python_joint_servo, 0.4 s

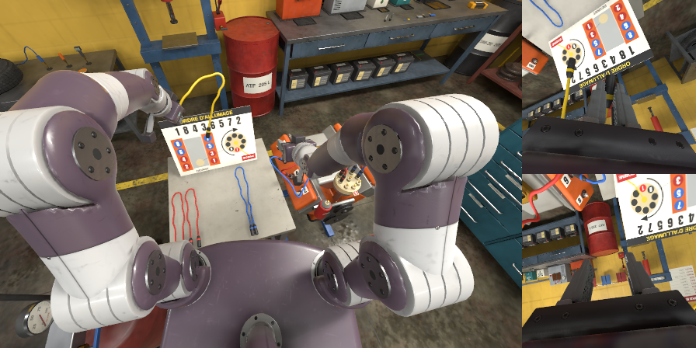R joints -12 -5 34 127 -4 -33 5, 471 -93 1232, 81 21 -55, -22 97 4, 50. L joints 11 -10 31 97 1 29 -35, 494 271 1324, 55 10 -83, 30 90 31, 15. Torso joints 886. Base. Head 0 57. Camera 11 0 1748, 54 0 -84, 0 -100 0
right.servo_j([-0.210, -0.082, 0.589, 2.220, -0.062, -0.575, 0.083])
right.gripper.move(0.050)
left.servo_j([0.190, -0.182, 0.537, 1.690, 0.015, 0.501, -0.607])
left.gripper.move(0.015)
torso.move(0.886)
base.move(0.000, 0.000, 0.000)
head.move(0.001, 0.999)

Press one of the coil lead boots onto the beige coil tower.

right.servo_j([-0.241, 0.043, 0.482, 2.134, -0.568, -0.554, 0.626])
left.servo_j([0.191, -0.182, 0.537, 1.690, 0.018, 0.500, -0.609])
left.gripper.move(0.000)
